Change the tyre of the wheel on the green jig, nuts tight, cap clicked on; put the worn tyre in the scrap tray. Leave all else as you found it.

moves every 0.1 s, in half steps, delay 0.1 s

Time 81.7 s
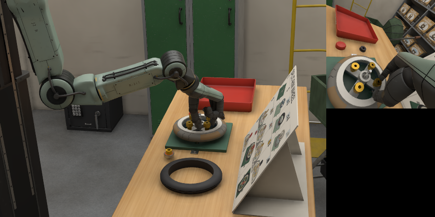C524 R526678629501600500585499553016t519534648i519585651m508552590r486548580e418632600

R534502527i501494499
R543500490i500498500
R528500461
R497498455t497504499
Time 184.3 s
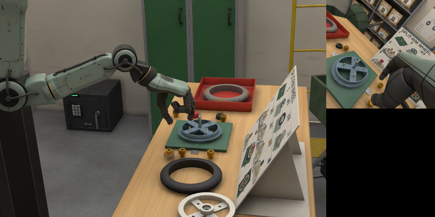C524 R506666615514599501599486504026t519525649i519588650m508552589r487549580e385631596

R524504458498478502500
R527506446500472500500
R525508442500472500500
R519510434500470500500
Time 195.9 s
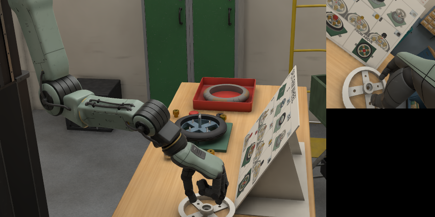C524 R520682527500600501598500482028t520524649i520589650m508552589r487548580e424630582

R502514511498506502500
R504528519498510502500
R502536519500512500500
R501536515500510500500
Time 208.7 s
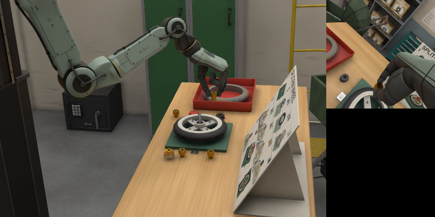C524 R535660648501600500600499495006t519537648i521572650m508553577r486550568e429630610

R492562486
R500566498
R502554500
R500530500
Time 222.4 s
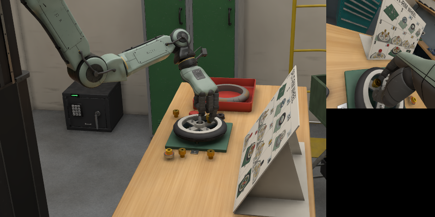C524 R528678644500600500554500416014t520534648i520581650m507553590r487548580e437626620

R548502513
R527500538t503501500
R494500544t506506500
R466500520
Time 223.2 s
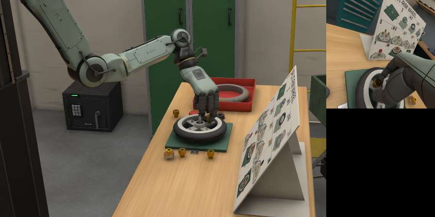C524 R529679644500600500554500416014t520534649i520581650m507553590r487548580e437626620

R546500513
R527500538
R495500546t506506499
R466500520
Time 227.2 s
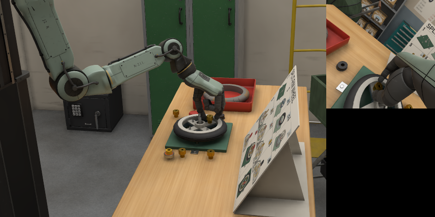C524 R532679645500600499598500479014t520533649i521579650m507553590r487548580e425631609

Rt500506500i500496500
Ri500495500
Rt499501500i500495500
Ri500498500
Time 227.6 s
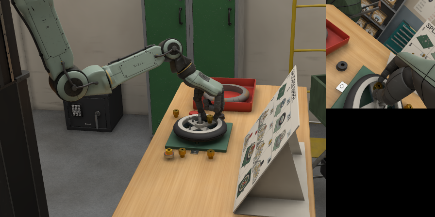C524 R532679645500600500598500478009t520536649i521576650m507553590r487548580e425631608

Rt501508498i501494499m500500499r500500499
Rt502517495i502488496m501500496r500500496
Rt502524492i503481493
R500500500500508500500t502522493m500500496r500500496
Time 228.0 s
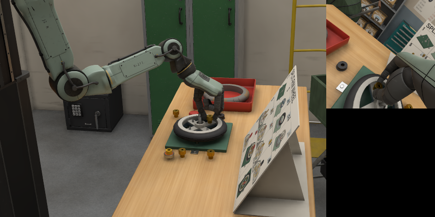C524 R532679645500600500598500478007t520538649i521574650m508553587r487548578e425631608

R502500500500534500500t502514496i502488496m500500496r500500497
R502500500500558500500t502509498i501493498m500500496r500500497
R500500500500570500500m500500496r500500497
R500500500500576502500i501492498m500500496r500501497
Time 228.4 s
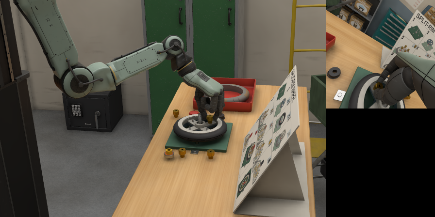C524 R532679645501600500587500450006t518538649i521574650m508553582r487549574e428630612

R500500500500580502500t503512497i501490497m500500496r500501497
R500500500500584502500t504513496i502488496m500500497r500501497
R500500500500586502500t505515496i502487496m500500497r500501497
R500500500498584502500t506517495i502485495m500501497
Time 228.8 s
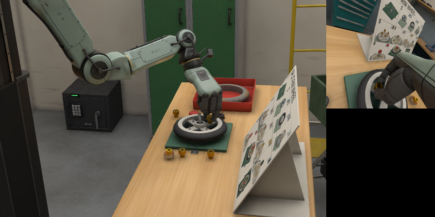C524 R532679645500600501542500409005t517539648i522574650m508553578r487550570e441624622

R500498500498566502500t507519494i502483494r500501498
R498498500500534502500t509520494i502482494r500502499
hold
Rt511520494i502483494
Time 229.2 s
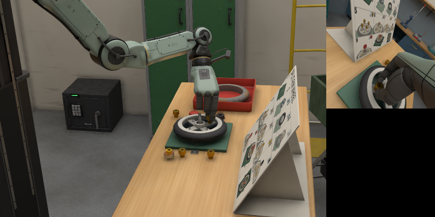C524 R532679645500600500504500400005t515540648i522573650m508554575r486551568e454615630

hold
R498500500500500500500t506511497i501491497
Rt500501500i500499500
Rt499500500i499500500
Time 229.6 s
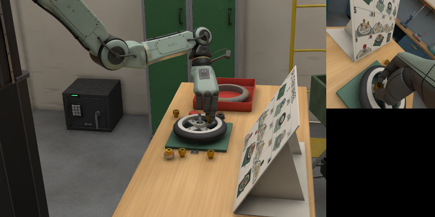C524 R532679645500600500504500400006t515539648i523573650m508554575r486552568e454615630

Rt500499500i500501500
hold
Rt501499500i500501500
Rt500496500i499504500
Rt503491500i498508500m500499506r500498505
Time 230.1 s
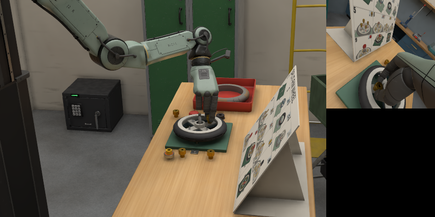C524 R532679645500600500504500400009t515537648i522575650m508554575r486552568e454615630

Rt504493500i498508500m500498509r500497508
Rt504496500i499504500m500498509r500497508
Rt504497501i499500500m500500507r500499506
Rm500501505r500499504
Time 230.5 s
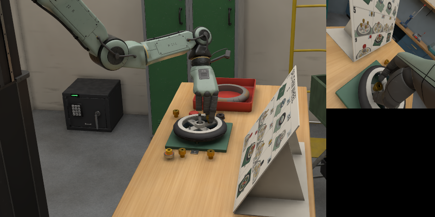C524 R532679645500600500504500400018t518530648i520584650m508552584r487549575e454615630

R500490500t501500500m500500503r500500503
R500468500m499500503
R498448498500492500500r500500501
R492440488500478500500
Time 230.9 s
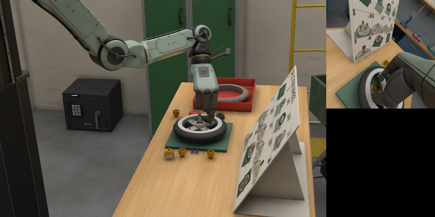C524 R532676645500600500504500400018t520530649i520583650m508552588r487549579e453616629

R484442477500468500500
R469454457500468500500
R457470437500474500500
R450488421500480500500
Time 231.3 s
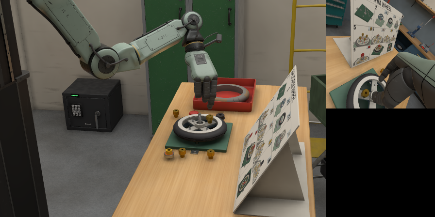C524 R528664640500600500524500403018t520530649i520583650m508552590r487548579e445622624

R445506416498484500500
R443524416498480500500
R443536416498474502500
R446546420500472502500
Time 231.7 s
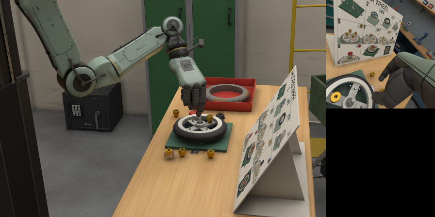C524 R517664622500600500539500408018t520530649i520583650m508552590r487548579e427630610

R451556427500472500500
R460562441498474498500
R473564460498478498500
R485548481500486500500
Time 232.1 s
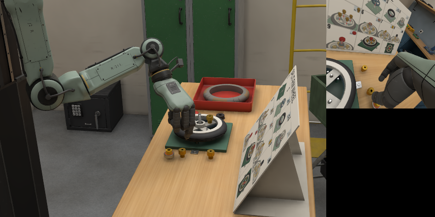C524 R506676607500600500557500418018t520530649i520583650m508552590r487548579e406633599

hold
R500504500
hold
hold
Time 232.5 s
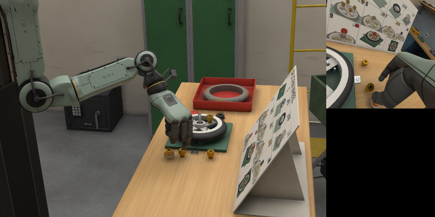C524 R505682604500600500562500422018t520530649i520583650m508552590r487548579e401633597

R507512505
R516530513498500500500
R516536513
R509530508
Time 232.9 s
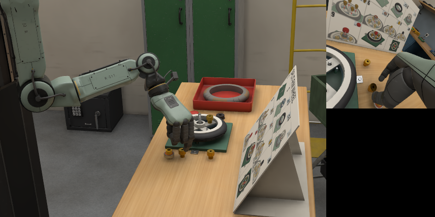C524 R506685605500600500562500422018t520530649i520583650m508552590r487548579e403633598

R504518503
hold
hold
hold
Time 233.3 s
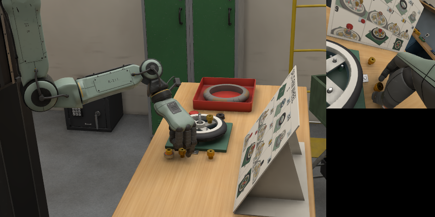C524 R507690606500600499562500422018t520530649i520583650m508552590r487548579e404633598

hold
Rt500504500i501496500
Ri501495500
Rt500504500
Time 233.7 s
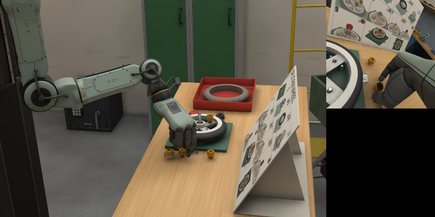C524 R507690606500600499562500422018t520530649i520582650m508552590r487548580e404633598

Rt500504500i500495500
Rt500504500i500495500
Ri500495500
Rt499501500i500495500
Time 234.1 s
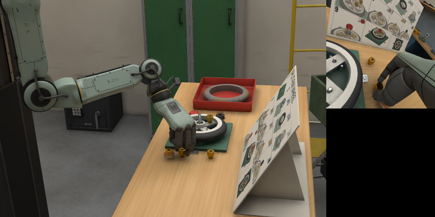C524 R507690606500600499562500422009t520536649i521576650m507552590r487548579e404633598

Rt500503499i500496499
Rt500508498i501492498m500500497r500500497
Rt502514496i502489496m501500496r500500496
R500482500i502488496
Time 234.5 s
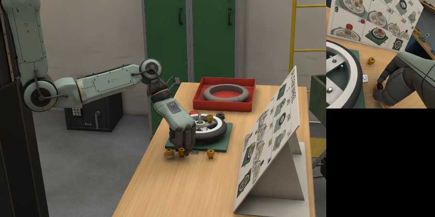C524 R507690606500600499562500422008t519536649i521573650m507552590r487548579e404633598

R500458500t502515496i502487496m500500496r500500497
R502436511502486498500m500500496r500500497
R509422528502466500500t502515496i502486496m500500496r500500497
R513432549500450500500i502485495m500500496r500501497
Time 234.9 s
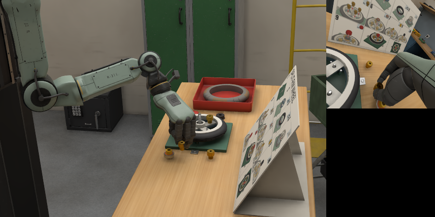C524 R508681607501600500565500424006t519537648i521573650m508553584r487548574e403633598

R520450567500438500500m500500496r500501497
R524474578500434500500t502515496m500500496r500501497
R526494578500432500500m500500497r500501497
R518514565500440500500m500501497
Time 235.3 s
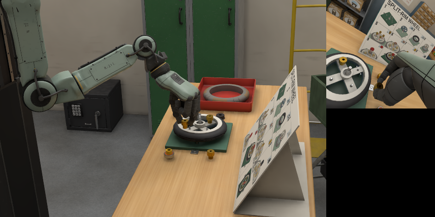C524 R511670621500600500591500459006t519537648i521573650m508553579r487550571e404633598

R512530545502452500500
R506528523502470498500m500501498r500502498
R502514509502488498500
hold
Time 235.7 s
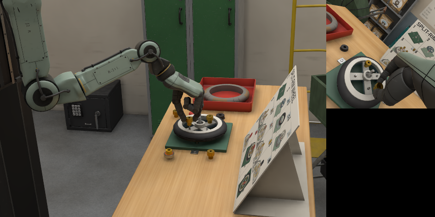C524 R514674631500600499600500494007t519537648i521573650m508554576r487551568e405633599

R500502500502500500500
hold
hold
R501506506
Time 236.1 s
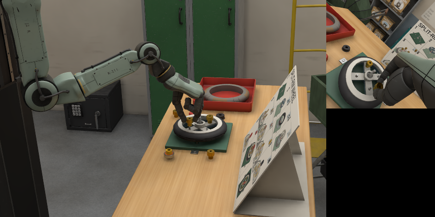C524 R514675632500600500600500495007t519537648i521573650m508554575r487552567e405633598

R501514516
R501518516
R500518508
R500512502500516500500
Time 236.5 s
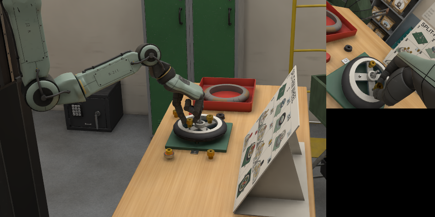C524 R515677634500600500600500495007t519537648i521573650m508554575r487552567e405633599

R500508500500542500500
R500504498500558500500
R500502500500566502500t505516496i502487496
R500502500500570502500
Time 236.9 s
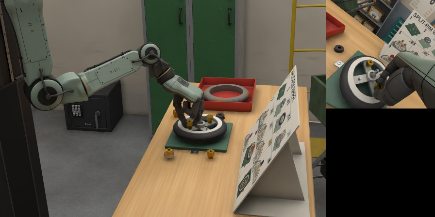C524 R515679634501600500595499469007t518537648i521572650m508554575r487552567e408633600

R500502498500570502500
R500502498500568502500
R500502500500568502500
R500502500498556502500
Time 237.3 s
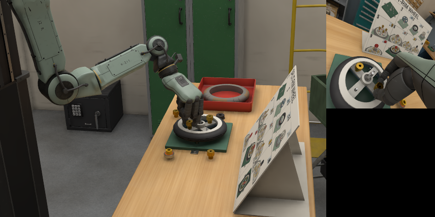C524 R515679634500600501568500426007t519538648i521572650m508554575r487552567e419632607

R500502500498530502500
hold
R500502500
hold
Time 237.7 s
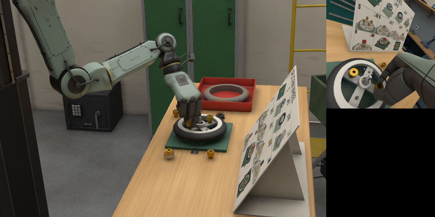C524 R515679634500600500546500411006t519538648i521573650m508554575r487552567e425630612

Rt502508498i501492498
Rt500501500i500499500
Rt500499500i500501500
hold
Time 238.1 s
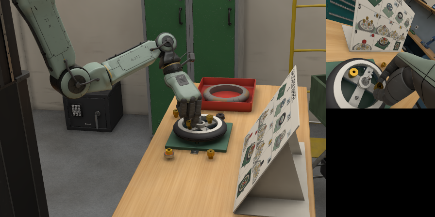C524 R515679634500600500546500411008t518537649i521574650m508554575r487552567e425630612

Rt500499500i500501500
Rt500499500
Rt500496500i499504500
Ri499504499
Rt500498500m500500501r500499501
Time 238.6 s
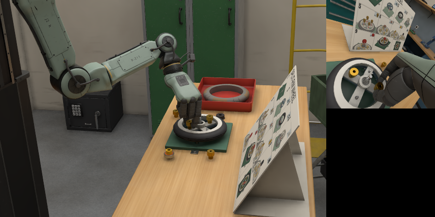C524 R515679634500600500546500411012t519534649i521577650m508554575r487552567e425630612

Rt501500500m500499506r500498506
R500500500500486500500i500501500m500499507r500496508
R500500500500454500500r500497508
R504498503500444500500m500497505r500499506
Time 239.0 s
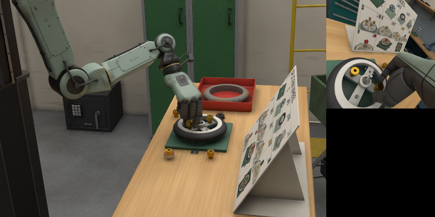C524 R515679634500600500554500416014t519533649i520579650m508553581r487549573e424631611

R510494512500468498500m500498505r500500505
R508492520
R497496524m500500503
R482500511m500501502
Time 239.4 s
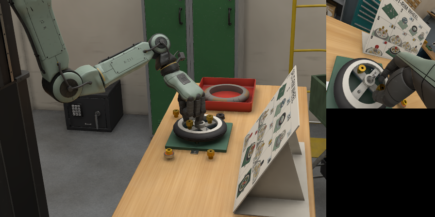C524 R516678637500600500570500429013t519533649i520580650m508550586r487548579e420632608

R465500481
R471500460m499501502
R497502451i499495500m499501502
R528500471i500495500
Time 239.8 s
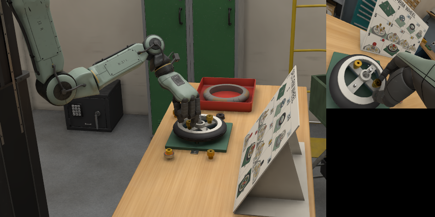C524 R511678633500600500570500429014t519533649i520581650m508551588r487548579e415633605

R545500511i500498500m500501501
R533502539
R501500547500500500500t506505500
R468500527t504506499i500501500
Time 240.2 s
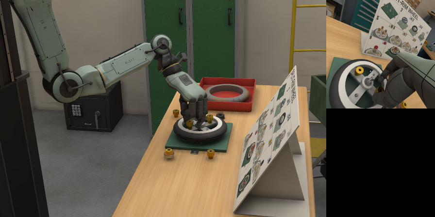C524 R518678635500600500570500429016t518531649i521579650m508552590r487548579e420632608

R453498489t501502500
R468498463
R501502453t499499500i499495499
R532500473i499495499
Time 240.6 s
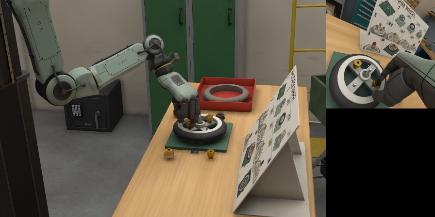C524 R511678632500600500570500429014t520534649i521581650m508552590r487548579e415633605

R545500511i500498500
R530502536
R500500545t506505500i500501500
R470500527t504505500
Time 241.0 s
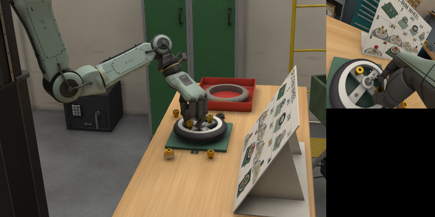C524 R517678635500600500570500429016t518531649i521579650m508552590r487548579e420632608

R455498489t501502500
R468498463
R501502453t499500500i499495499
R532500473i500495499
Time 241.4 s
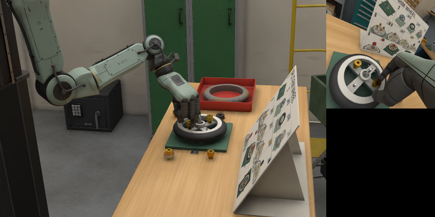C524 R511678632500600500570500429014t520534649i520581650m508552590r487548579e415633605

R545500511i500498500
R530502536
R500500545t506505499
R470500527t504505499
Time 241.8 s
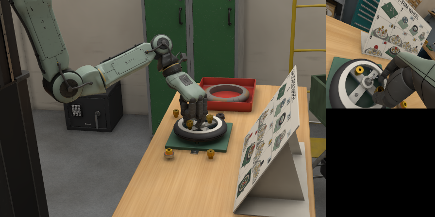C524 R517678635500600500570500429015t518531649i520579650m508552590r487548579e420632608

R455498491t501501500
R468498463
R499502453
R530500471i500495499
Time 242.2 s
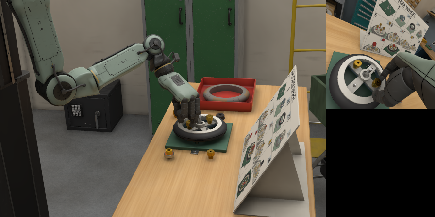C524 R511678633500600500570500429014t520533649i520581651m508552590r487548579e415633605

R545500509i500499500
R532502537
R500500545
R470500527t504506499
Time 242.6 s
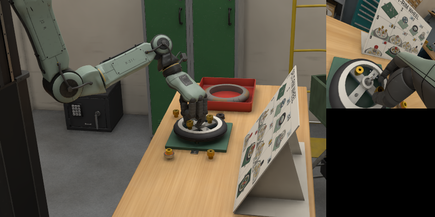C524 R517678635500600500570500429016t519531649i521579650m508552590r487548579e420632608

R455500491t501501500
R468498463
R499502453t499499500
R530500473i500496499
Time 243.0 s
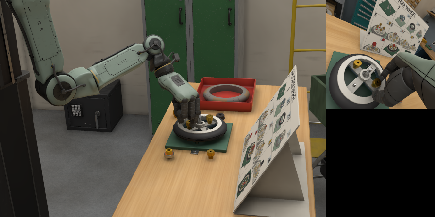C524 R511678632500600500570500429014t520533649i521581651m508552590r487548579e415633605

R545500511
R532500537
R500500545t505505500
R470500527t504506499i500501500
